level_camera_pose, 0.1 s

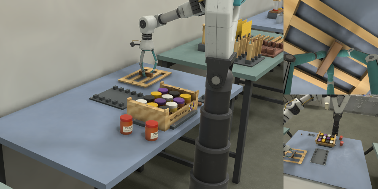R 45 773 2245, 0 100 0, 53 0 85, 25, tips 0 -17 201, 17 10 200, -18 10 199. Base. Camera 800, 1 37 93, 100 -3 0
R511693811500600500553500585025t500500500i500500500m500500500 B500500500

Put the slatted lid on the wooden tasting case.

R511689811500600500553500585010t500506498i498493498m502494498
